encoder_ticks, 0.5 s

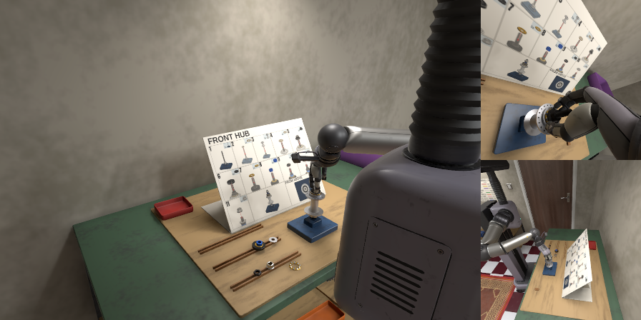R joints 143 99 33 131 -134 -88 85, 395 -354 153, -1 1 -100, 66 -75 -2, 26, tips 13 20 104, 20 59 106, 5 58 105, -8 34 55. Torso joints 843. Base. Camera -15 343 549, 67 -65 -37, -70 -72 -1
3675,3175,2424,3541,522,1042,3014,26,13,20,104,20,59,106,5,58,105,-8,34,55,843,0,0,2048

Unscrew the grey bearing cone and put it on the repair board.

3522,2782,2459,3307,949,888,3805,26,13,20,104,20,59,106,5,58,105,-8,34,56,842,0,0,2048
